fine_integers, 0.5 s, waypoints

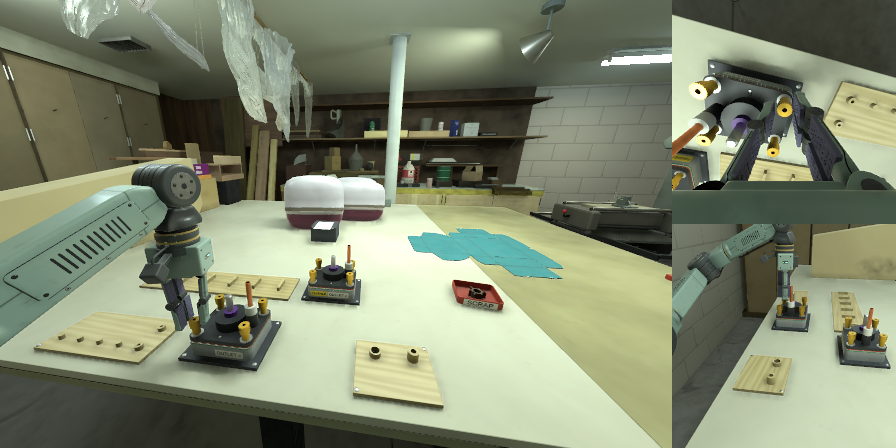R 682 82 90, 0 1 -100, 29 96 1, 23. Base. Camera 243 -35 377, 89 -36 -28, -37 -93 0
68151,8217,9044,-4527,-31067,-106,2350,0,0,0

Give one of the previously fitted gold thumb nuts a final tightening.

67239,8006,12075,-4530,-31067,-107,2346,-5,-11,0
